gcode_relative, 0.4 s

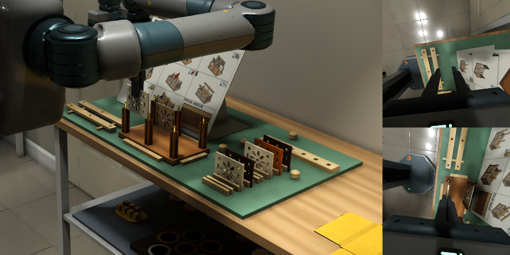R 423 3 166, 0 0 -100, 100 -1 0, 3. L 518 265 166, 0 0 -100, 100 -1 0, 38. Camera -596 -1293 747, 64 67 -38, 74 -67 5

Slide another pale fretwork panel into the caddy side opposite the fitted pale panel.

T1 G91 G1 X-0.4 Y-0.2 Z-47.7 A0.0 B0.0 C0.0 S0.0
